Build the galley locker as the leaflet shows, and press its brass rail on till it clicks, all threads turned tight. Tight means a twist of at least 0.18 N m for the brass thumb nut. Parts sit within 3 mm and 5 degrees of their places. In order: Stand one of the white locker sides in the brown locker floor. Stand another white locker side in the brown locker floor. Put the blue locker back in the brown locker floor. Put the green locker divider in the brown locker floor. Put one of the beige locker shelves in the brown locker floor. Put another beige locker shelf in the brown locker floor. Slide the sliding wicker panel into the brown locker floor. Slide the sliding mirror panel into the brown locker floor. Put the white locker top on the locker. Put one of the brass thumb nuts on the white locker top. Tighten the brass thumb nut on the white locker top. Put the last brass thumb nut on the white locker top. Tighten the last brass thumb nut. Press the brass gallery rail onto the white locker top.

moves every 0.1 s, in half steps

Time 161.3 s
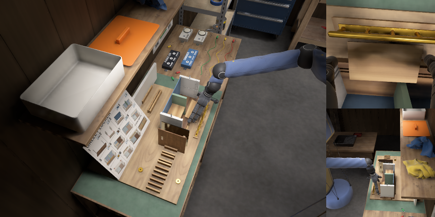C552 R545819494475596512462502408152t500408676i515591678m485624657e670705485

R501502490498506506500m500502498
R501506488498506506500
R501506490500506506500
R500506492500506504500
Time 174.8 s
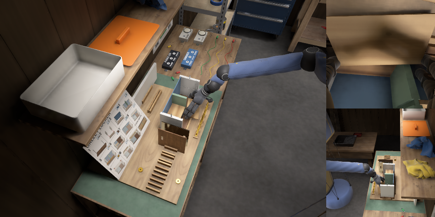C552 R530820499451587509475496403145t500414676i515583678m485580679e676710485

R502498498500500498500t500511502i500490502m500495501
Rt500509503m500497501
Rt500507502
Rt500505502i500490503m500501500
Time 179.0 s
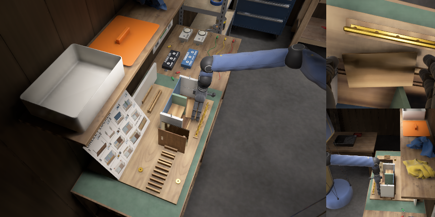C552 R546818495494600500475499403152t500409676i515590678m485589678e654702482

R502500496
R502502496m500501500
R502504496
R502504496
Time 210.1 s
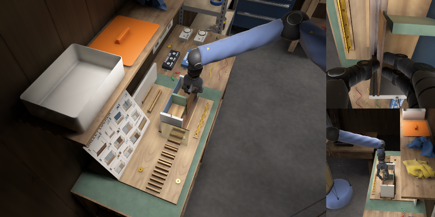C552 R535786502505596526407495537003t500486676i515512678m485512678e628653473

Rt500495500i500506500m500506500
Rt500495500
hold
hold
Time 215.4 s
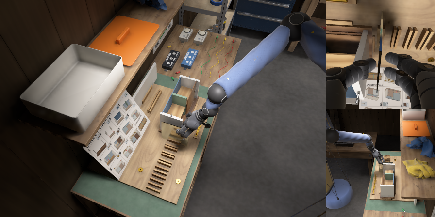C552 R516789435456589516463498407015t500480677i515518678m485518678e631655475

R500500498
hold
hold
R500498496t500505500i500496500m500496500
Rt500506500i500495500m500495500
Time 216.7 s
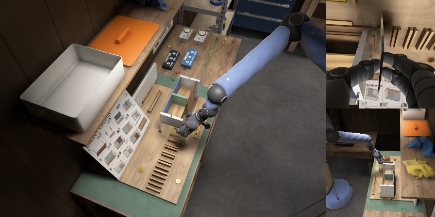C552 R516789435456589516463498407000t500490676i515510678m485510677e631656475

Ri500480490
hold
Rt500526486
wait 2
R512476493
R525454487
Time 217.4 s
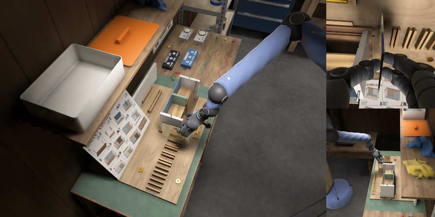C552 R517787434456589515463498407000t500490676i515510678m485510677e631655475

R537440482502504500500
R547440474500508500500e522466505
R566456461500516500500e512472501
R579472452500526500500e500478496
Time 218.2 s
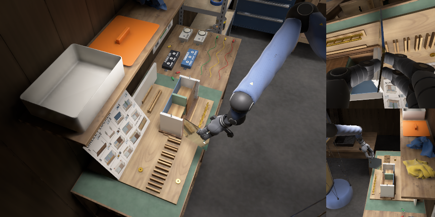C552 R543774421462588529434496425000t500490676i515510678m485510677e632644473

R520490509500540498500
R501492524500540498500
R490492536500540500500
R486492537500540500500e471496481
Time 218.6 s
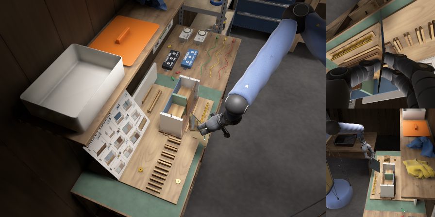C552 R544773428472588537416496446000t500490676i515510678m485510677e625642469

R486492537502540500500e471494481
R486490537502540500500e473500483
R486492537500538500500e475492481
R486492539500538500500e469470470
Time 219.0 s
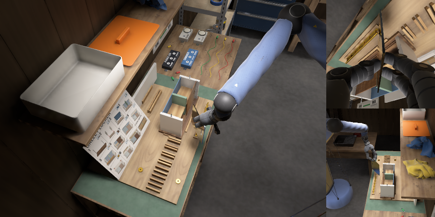C552 R541772437483589543404496472000t500490676i515510678m485510677e620640465

R486490539500540502500e469474470
R486490537500540502500
R486492537500538500500
R486494539500538500500e479510487
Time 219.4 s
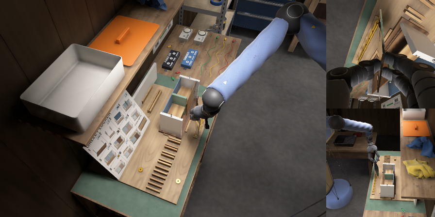C552 R538771445496589546400495500000t500490676i515510678m485510677e615637461

R482496541502538500500e469500476
R476500541502536500500e464492468
R462510538502532502500e458508468
R452522540500528502500e455534474
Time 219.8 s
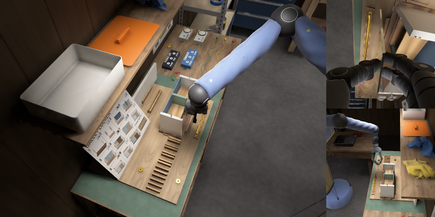C552 R532773455507589545403495525000t500490676i515510678m485510677e608636455

R446532537500522500500e455546476
R446536531500514500500e455552476
R455530522502508502500e463544478
R469520510e475532485
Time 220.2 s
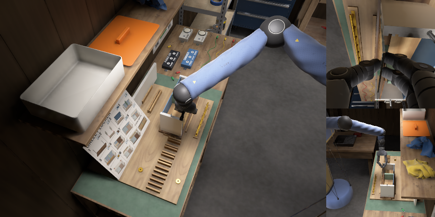C552 R522781462512589544407495535000t500490676i515510678m485510677e600645450

R486508501e486518491
hold
hold
hold
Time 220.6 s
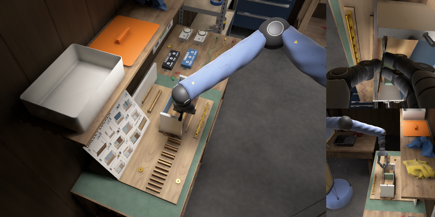C552 R521781462511589544406494535000t500490676i515510678m485510677e598646450

hold
R500502496
R500506494502502498500
R500508494
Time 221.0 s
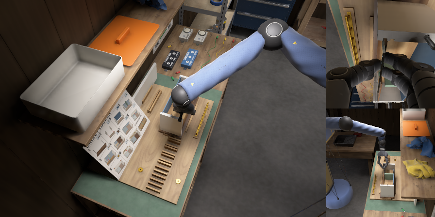C552 R521783461512589545407495535000t500490676i515510678m485510677e597647449

R498504494502502498500
R500500496
hold
hold
R502496498
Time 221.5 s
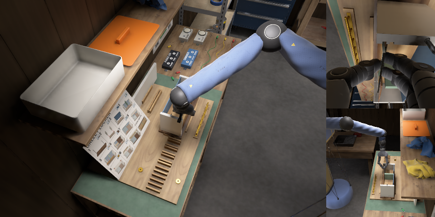C552 R521784461513588545407495536000t500490676i515510678m485510677e596648448

hold
R502496498
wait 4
R500498496500502498500
hold
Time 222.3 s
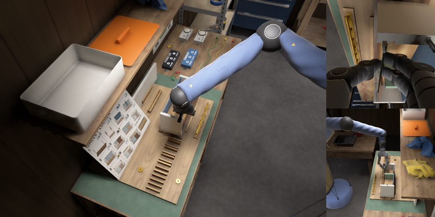C552 R521784461514588545407496537000t500490676i515510678m485510677e596648448

R500500496
hold
R502500496502500500500
R502500496
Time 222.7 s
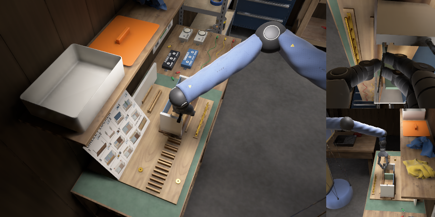C552 R521785461514588545407496537000t500490676i515510678m485510677e595649448

R502500496
R500500496
R500500496
R500500494
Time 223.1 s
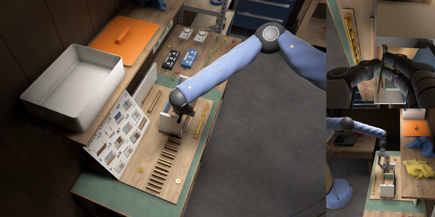C552 R521785461514588545407496537000t500490676i515510678m485510677e595649447

R502496498
R502498498
hold
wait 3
R500494496
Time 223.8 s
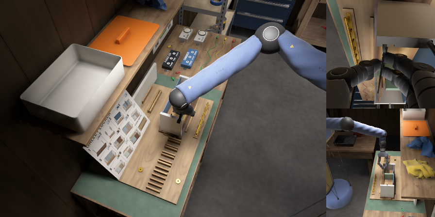C552 R521785461514588545407496537000t500490676i515510678m485510677e595650447

R500492496
R500490496
R502488496t500525487i500479490m500479490
hold
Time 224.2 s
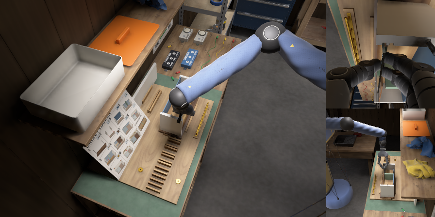C552 R521784461514588545407496537000t500490676i515510678m485510677e595649447

hold
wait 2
R500496498
R500494500
hold
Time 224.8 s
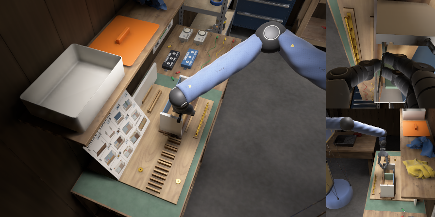C552 R521784461514588545407496537000t500490676i515510678m485510677e596649448

hold
hold
R502496496
R502498496502500502500
R502498496
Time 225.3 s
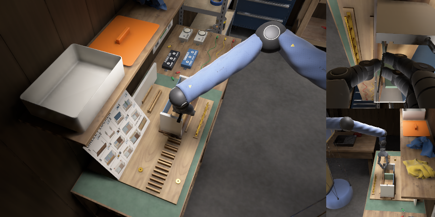C552 R521784462514588546407495537000t500490676i515510678m485510677e596649448

R502498496
R502500496
hold
R500500496
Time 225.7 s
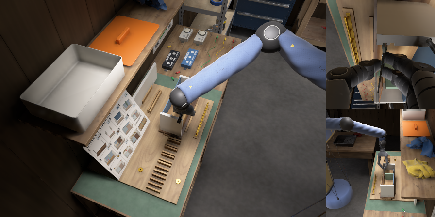C552 R521785461513588546407495537000t500490676i515510678m485510677e596649448

hold
R502500496
R502500496
R500500494
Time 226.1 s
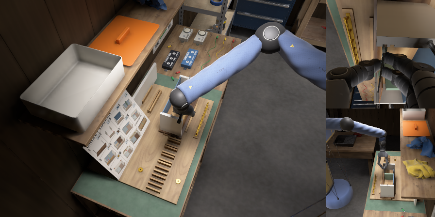C552 R521786461513588546407495537000t500490676i515510678m485510677e596650448

R498498492
R498496492
R500496492
R500496492
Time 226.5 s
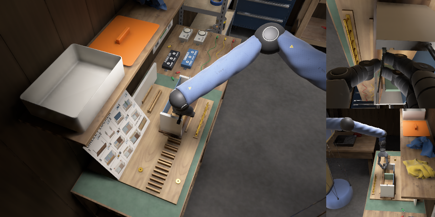C552 R520786460513588546407495537000t500490676i515510678m485510677e595650447

R500496492
R498496492502500500500
hold
R500498492
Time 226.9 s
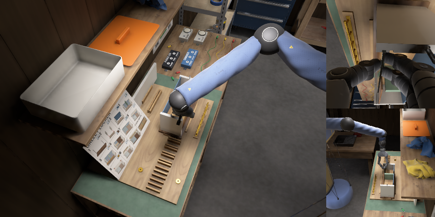C552 R520786459513588546407495537000t500490676i515510678m485510677e594650447

R500498494502500498500
R500498494
R500498494502500500500
hold
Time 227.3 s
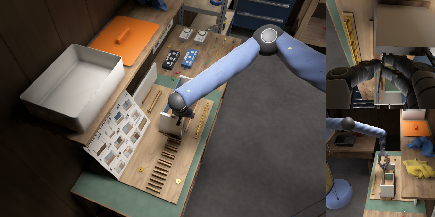C552 R520786459514587547407495537000t500490676i515510678m485510677e593651446

R500496496
R500496496
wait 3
Rt500513494i500489495m500489495
Rt500500501i500499500m500499500
Rt500499500i500501500m500501500
Rt500498500i500502500m500502500
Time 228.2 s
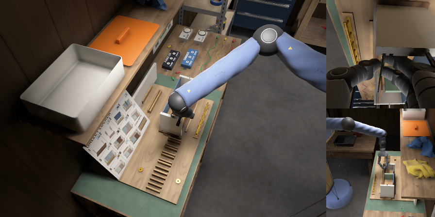C552 R520786459514587547407495537001t500488677i515511678m485512678e593651446

Rt500497499i500503499m500503499
Rt500493499i500506499m500506499
Ri500505500m500505500
Rt500496500
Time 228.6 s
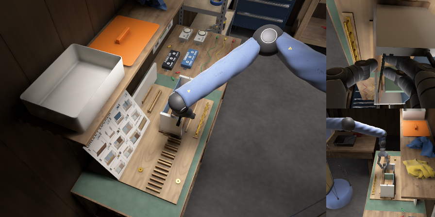C552 R520786459514587547407495537012t500482676i515516677m485517677e593651446

Ri500503501
Ri500503501
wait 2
R500484496
R502470496500498500500
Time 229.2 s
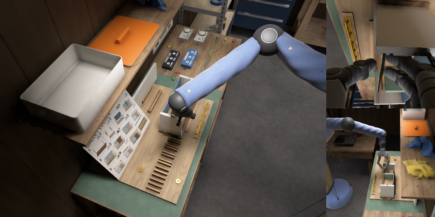C552 R520786459514587547407495537015t500481676i515519678m485518678e594650446

R500452494502494500500
R500442492502492498500i500499500e506466496
R501438488500488498500e508458496
R503442486500482498500
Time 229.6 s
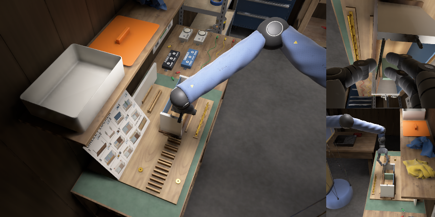C552 R519775458511587548405495531015t500481676i515519678m485518678e596642446

R507456486500476498500
R513472489502470498500
R516480491502466498500
R517484489500464498500
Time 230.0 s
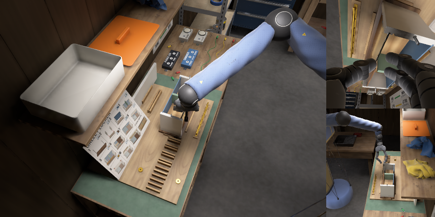C552 R521769456502586550401496510015t500481676i515518678m485518678e602635450

R517484489500464498500
R517484489500464500500e539480526
R519486489500464500500e541480526
R517486489500464498500e545486530
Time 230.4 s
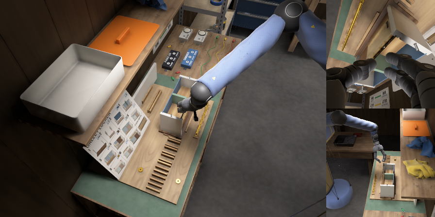C552 R524766454489586549401496484015t500481676i515518678m485518678e610629455

R519486489500464498500e552506543
R516484491500464500500e559524553
R518486493502462500500e563524553
R516486491502462498500e564528551
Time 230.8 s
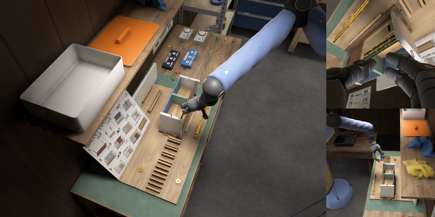C552 R527764452477586545409498459015t500481676i515518678m485518678e622631464

R517486489500464498500e567532551
R517486489500464498500e570532550
R516486491500462500500e574532548
R516486491500462500500e576540548
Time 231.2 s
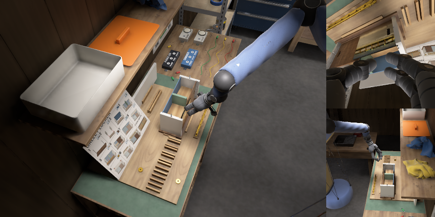C552 R530761451467586538423499436015t500481676i515518678m485518678e636636473

R516486493500464500500e574532542
R516486491500464500500e568524533
R514484491500464500500e569516529
R516486491500464498500
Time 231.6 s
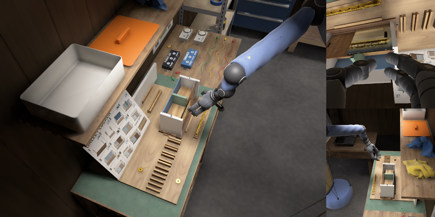C552 R533759449459587529443500418015t500481676i515518678m485518678e650640480

R514488493500468498500
R512490493500474500500
R508490492500480500500
R506492494500486500500
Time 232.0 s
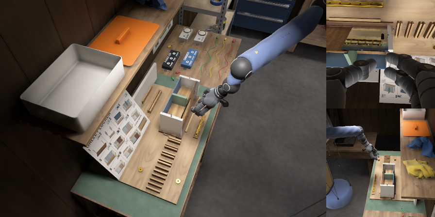C552 R535757448455587521460501408015t500481676i515518678m485518678e659641483

hold
hold
hold
hold
B500499501
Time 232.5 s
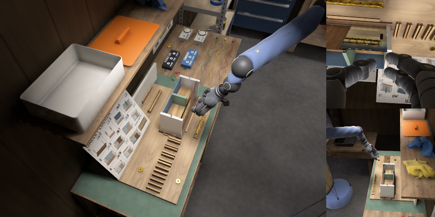C552 R535757448454587519463501407015t500481676i515518678m485518678e661642483

B502495503
B504488505
B506482508
B508477511
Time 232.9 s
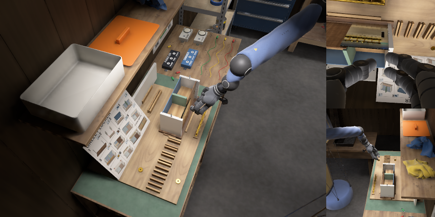C552 R533757451454587518464501407015t500481676i515518678m485518678e659642488

B510471514
B511466516
B512462518
B514459520
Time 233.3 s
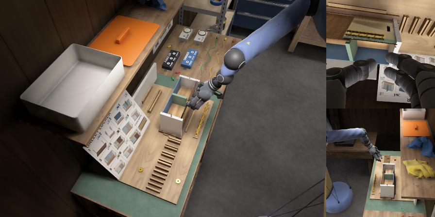C552 R528757459453587516469501405015t500481676i515518678m485518678e652642501

B515456522
B516453522
B517452523
B517452523
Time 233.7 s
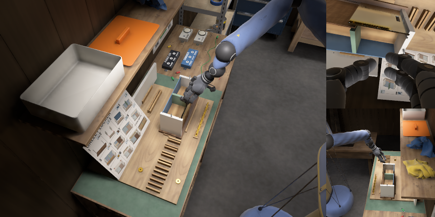C552 R519757469452587513475500403015t500481676i515518678m485518678e641642518

B516453523
B516454522
B515456521
B514459519
